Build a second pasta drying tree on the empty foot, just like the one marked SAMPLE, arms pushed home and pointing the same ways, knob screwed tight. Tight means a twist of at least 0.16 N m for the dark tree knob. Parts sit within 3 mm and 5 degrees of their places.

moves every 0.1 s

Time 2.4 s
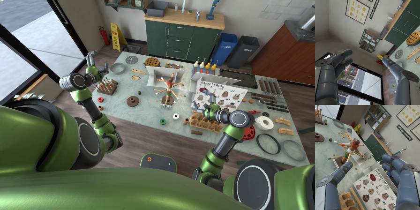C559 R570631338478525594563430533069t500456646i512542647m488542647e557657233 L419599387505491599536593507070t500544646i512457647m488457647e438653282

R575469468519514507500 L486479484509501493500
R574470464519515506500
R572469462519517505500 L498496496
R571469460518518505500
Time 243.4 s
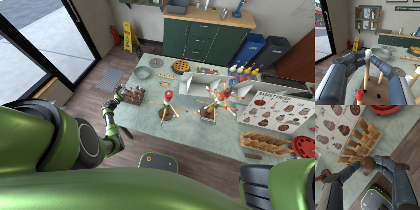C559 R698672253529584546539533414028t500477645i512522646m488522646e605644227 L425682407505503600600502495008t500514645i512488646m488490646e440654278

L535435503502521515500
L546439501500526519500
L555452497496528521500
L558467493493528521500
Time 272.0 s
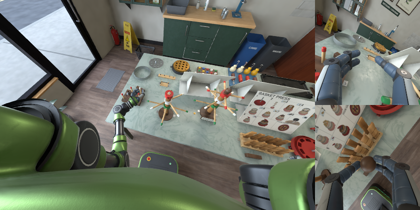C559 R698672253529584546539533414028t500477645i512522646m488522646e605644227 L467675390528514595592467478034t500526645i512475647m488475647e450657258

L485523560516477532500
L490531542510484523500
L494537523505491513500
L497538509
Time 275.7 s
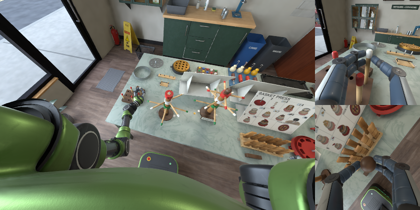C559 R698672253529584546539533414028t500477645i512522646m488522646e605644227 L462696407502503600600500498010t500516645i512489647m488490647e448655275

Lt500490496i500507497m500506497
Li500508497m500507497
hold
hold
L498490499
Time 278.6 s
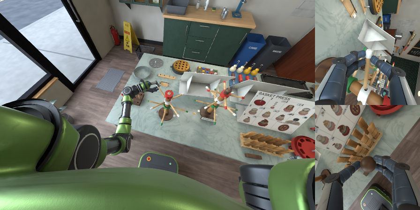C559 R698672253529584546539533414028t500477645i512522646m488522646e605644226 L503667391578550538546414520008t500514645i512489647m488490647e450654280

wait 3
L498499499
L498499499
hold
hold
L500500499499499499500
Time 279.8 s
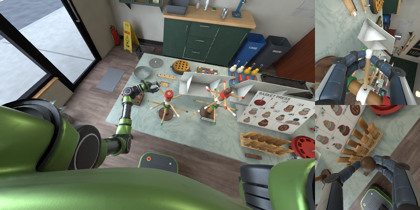C559 R698672253529584546539533414028t500477645i512522646m488522646e605644226 L504668389578550537545413522008t500514645i512489647m488490647e450655279

hold
hold
L499499499
hold
hold
hold
L499499499
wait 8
L500499499
hold
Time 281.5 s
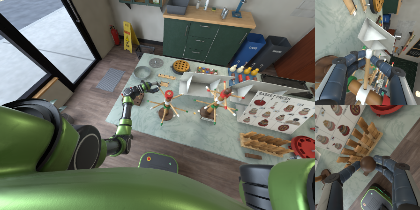C559 R698672253529584546539533414028t500477645i512522646m488522646e605644226 L505667389578550537545413522008t500514645i512489647m488490647e450655278

L500499498
L500499497
L500499496499500500500
L501500495
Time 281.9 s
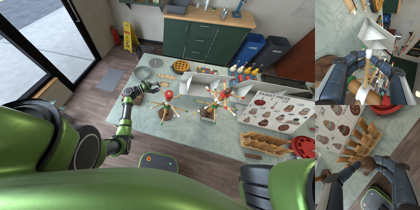C559 R698672253529584546539533414028t500477645i512522646m488522646e605644226 L505667388578550537545413522008t500514645i512489647m488490647e450655278

hold
L500500497
hold
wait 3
L499499497
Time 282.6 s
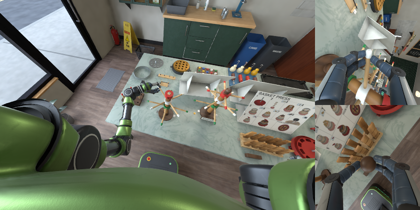C559 R698672253529584546539533414028t500477645i512522646m488522646e605644226 L506667388578550537545414522008t500514645i512489647m488490647e450655277

L501499495
L502499493
L503500493
L502499493
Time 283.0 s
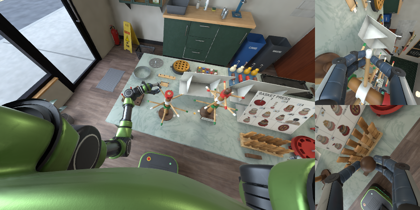C559 R698672253529584546539533414028t500477645i512522646m488522646e605644227 L507668386578550537545414523008t500514645i512489647m488490647e450655275

L502499493
L501501495498500498500
L500503497497500498500
L499503498497500498500
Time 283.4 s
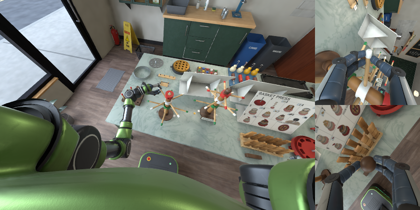C559 R698672253529584546539533414028t500477645i512522646m488522646e605644227 L507668385579550536544413524008t500514645i512489647m488490647e450656274

L499502499498500499500
L499500499
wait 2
L499500499t500494498i500507497m500506497
Lt500498499i500503499m500502499
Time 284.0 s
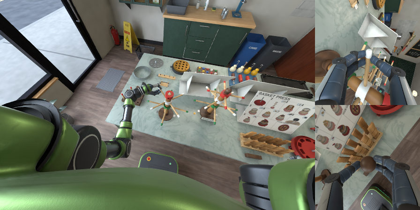C559 R698672253529584546539533414028t500477645i512522646m488522646e605644226 L507668384579550535543414525008t500514645i512489647m488490646e450656274

L499501499t500501500i500499500m500499500
L498500499t500502500i500498500m500498500
L494496496t500503500i500496500m500496500
L489492494t500504500i500496500m500496500
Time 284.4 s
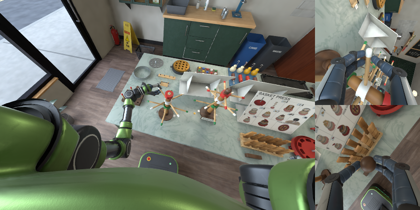C559 R698672253529584546539533414028t500477645i512522646m488522646e605644226 L507668384579550535543414525014t500518645i512486647m488487646e450656274

L483488491t500508500i500490500m500489500
L479488489501500500500t500506500i500491500m500490500
L470490489507500503500
L461495491515500508500
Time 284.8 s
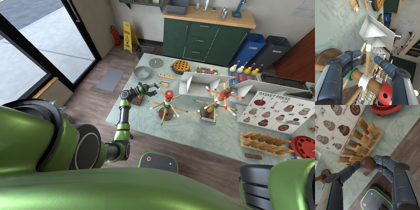C559 R698672253529584546539533414028t500477645i512522646m488522646e605644227 L499665381578550537545413522030t500524645i512477647m488477646e449656271

L450503495526500514500
L444510500535500519500
L441517503540500522500
L440521506542500523500
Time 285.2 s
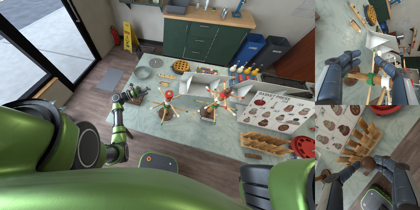C559 R698672253529584546539533414028t500477645i512522646m488522646e605644227 L481668382568547557562423489031t500524645i512476647m488477646e448656267

L441523507543500523500
L442523507543500523500
L442524507543499523500
L443525506542499523500
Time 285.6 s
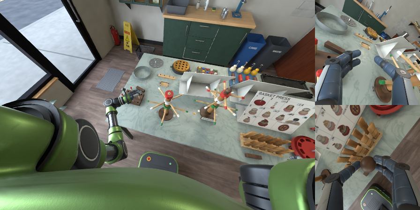C559 R698672253529584546539533414028t500477645i512522646m488522646e605644227 L461676385557528577579455458031t500524645i512476647m488477646e446656269

L447526506540499522500
L452526505535499520500
L462527504528499516500
L472529503520499512500
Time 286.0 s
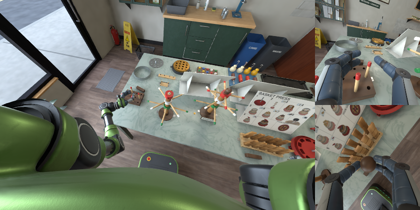C559 R698672253529584546539533414028t500477645i512522646m488522646e605644227 L446685387553507585585492448031t500524645i512476647m488477646e440655276

L484529501512499507500
L492528500
L497528500
L499527500
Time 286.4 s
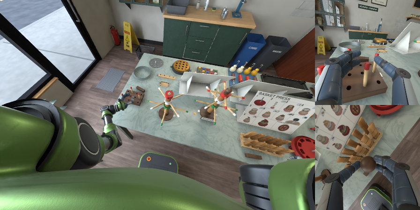C559 R698672253529584546539533414028t500477645i512522646m488522646e605644227 L443695388552503585585500448031t500524645i512476647m488477646e436653282

L500526499
L499522499
L499515499
hold
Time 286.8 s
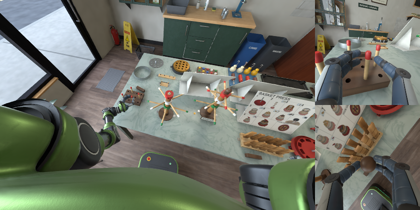C559 R698672253529584546539533414028t500477645i512522646m488522646e605644226 L443702388552503585585500448031t500524645i512476647m488477646e433651287

hold
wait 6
L499500500
hold
hold
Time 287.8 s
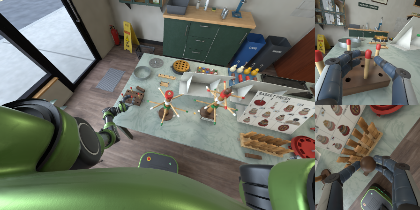C559 R698672253529584546539533414028t500477645i512522646m488522646e605644227 L443702388552503585585500448031t500524645i512476647m488477646e433651288

hold
L499500499
L499500499500501500500
hold
hold
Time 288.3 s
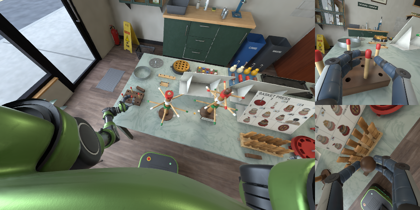C559 R698672253529584546539533414028t500477645i512522646m488522646e605644227 L443702388553503585585500447031t500524645i512476647m488477646e433650288

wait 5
Lt500496500i500506500m500505500
hold
Lt500496500m500505500
Lt500496500i500506499m500505500
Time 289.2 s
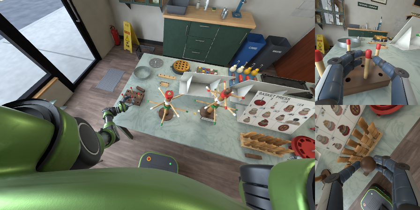C559 R698672253529584546539533414028t500477645i512522646m488522646e605644226 L443702388553504585585500447023t500521645i512482647m488481646e433650289

Lt500496500i500506499m500505500
Lt500496500i500505500m500505500
Lt500496500i500504500m500505500
Lt500496500i500504500m500505500
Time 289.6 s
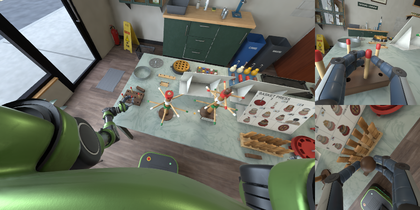C559 R698672253529584546539533414028t500477645i512522646m488522646e605644226 L443702388553504585585500447013t500516645i512487647m488486647e433650289

Lt500498500i500502500m500505500
Lt500501500i500500499m500505500
Lt500497499i500503499m500502499
Lt500493497i500505498m500503498
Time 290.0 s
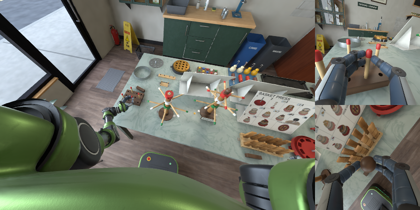C559 R698672253529584546539533414028t500477645i512522646m488522646e605644226 L443702388553504585585500447011t500516646i512488646m488489647e433650289

Lt500489496i500507498m500505497
Lt500491496m500506497
Lt500492497i500507497
Li500508497
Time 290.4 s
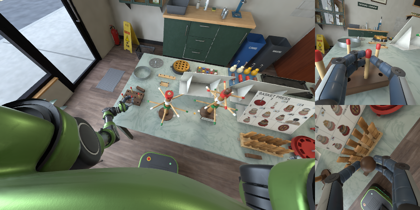C559 R698672253529584546539533414028t500477645i512522646m488522646e605644226 L443702388553503585585500447008t500514645i512488646m488489646e433650289

hold
hold
L499490499
L498480499
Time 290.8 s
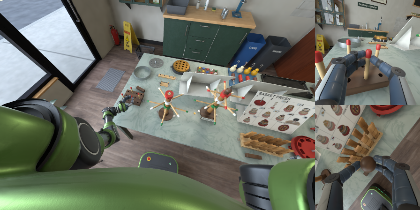C559 R698672253529584546539533414028t500477645i512522646m488522646e605644226 L443701388553503585585500447008t500514645i512488646m488489646e433651288

L498468498
L500460499501500501500
L509449503503503507500
L521441509505506515500
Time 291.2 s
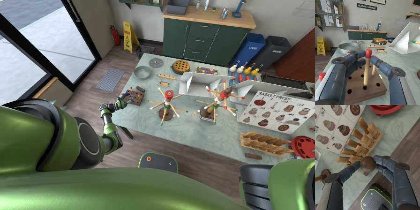C559 R698672253529584546539533414028t500477645i512522646m488522646e605644227 L444687389554505584584504446008t500514645i512488646m488489646e437653281

L534436513507508523500
L543436513509508528500
L550437510510508529500
L555439505510507528500
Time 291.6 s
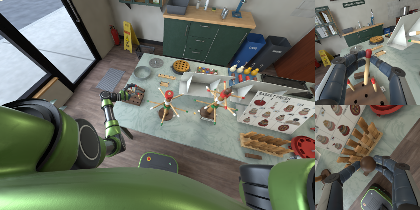C559 R698672253529584546539533414028t500477645i512522646m488522646e605644226 L459666393558515580572535441008t500514645i512488646m488489646e442655277

L560442499510506526500
L563445495509504524500
L565449490509503522500
L566452487509502520500
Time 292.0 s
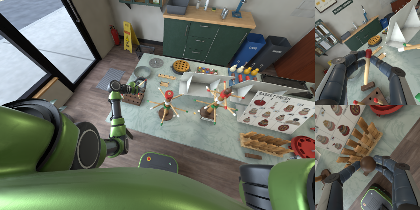C559 R698672253529584546539533414028t500477645i512522646m488522646e605644227 L481648391556523579556560443008t500514645i512488646m488489646e447655277

L567455483509502519500
L568457480510502518500
L569461476510502518500
L570466472510501517500
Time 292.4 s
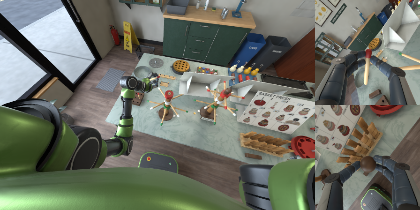C559 R698672253529584546539533414028t500477645i512522646m488522646e605644227 L504634384552526581540577450008t500514645i512488646m488489646e452655278

L571473469510501517500
L572480466510500516500
L572489463509500516500
L572498461508500516500
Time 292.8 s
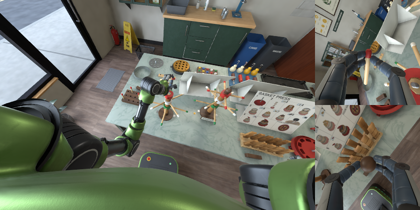C559 R698672253529584546539533414028t500477645i512522646m488522646e604644227 L529628373547526584524588459008t500514645i512488646m488490646e461654278

L570507459508499516500
L567516458508498517500
Rt500521492 L560528456507496519500
L551536455507494520500
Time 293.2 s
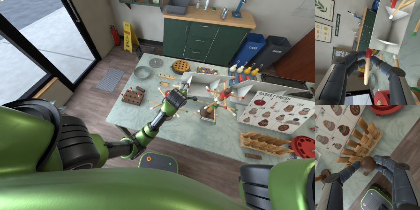C559 R698672253529584546539533414028t500477645i512522646m488522646e604644227 L551635359539528588506594468008t500514645i512488646m488490646e470653275

L536540457507492519500
L521538463507492518500
L503530474506493514500
L490520485504495510500
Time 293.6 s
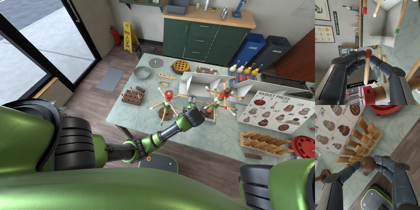C559 R698672253529584546539533414028t500477645i512522646m488522646e604644227 L557647348525526593490596475008t500514645i512488646m488490646e473653270

L483511495502497505500
L482504500
L487501502
hold
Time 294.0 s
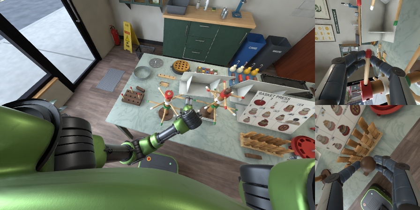C559 R698672253529584546539533414028t500477645i512522646m488522646e604644227 L552649347523526594488596476008t500514645i512488646m488490646e470654268

R499499499
hold
L499499499501499500500
Lt500493498i500509496
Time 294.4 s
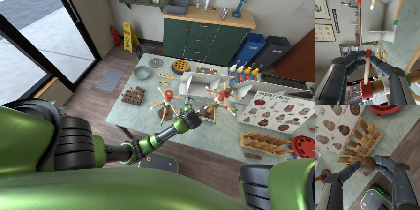C559 R698672253529584546539533414028t500477645i512522646m488522646e604644227 L552649348522526594488596476008t500514645i512488646m488490646e470654268

hold
hold
L498498499500502498500
L498498499499503497500
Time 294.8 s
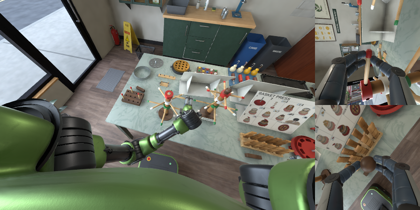C559 R698672253529584546539533414028t500477645i512522646m488522646e604644227 L552649348523525594488597477008t500515645i512489646m488490646e470654268

L497497499499504496500
L496497499499504496500
L494498499
L494499500
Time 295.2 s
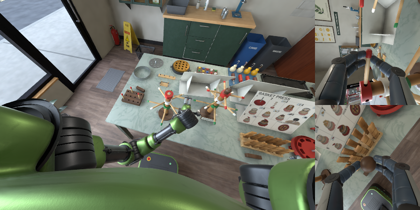C559 R698672253529584546539533414028t500477645i512522646m488522646e604644227 L551648347528526593491597476008t500515645i512489646m488490646e467655267

L495499500t500492497i500507497m500504499
hold
hold
hold
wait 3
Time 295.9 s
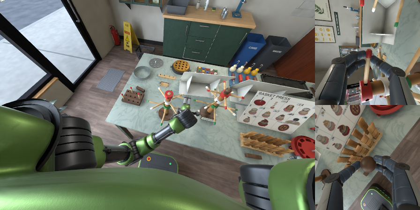C559 R698672253529584546539533414028t500477645i512522646m488522646e604644227 L551648348528525593491597476008t500514645i512489646m488490646e466655267

L501499499500498500500
L502499498500496500500
L501499499
L497499500
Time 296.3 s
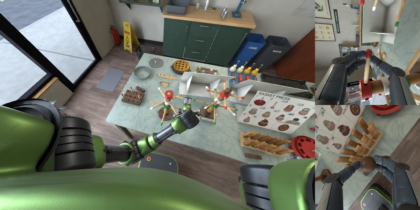C559 R698672253529584546539533414028t500477645i512522646m488522646e604644227 L551648348525525594492597476008t500514645i512489646m488490646e468655267

hold
hold
hold
hold
hold
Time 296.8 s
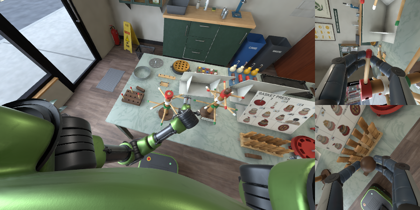C559 R698672253529584546539533414028t500477645i512522646m488522646e604644227 L551648348524526594492597476008t500514645i512489646m488490646e468655267

hold
hold
L498500499
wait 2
L497499499
hold
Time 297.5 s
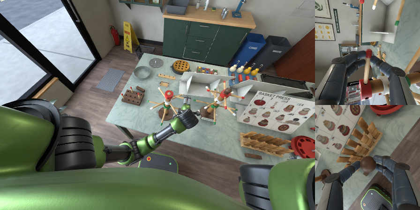C559 R698672253529584546539533414028t500477645i512522646m488522646e604644227 L550648348524526594492597476008t500514645i512489646m488490646e467655267

L496499500
L496499500
L495499500
L495499500
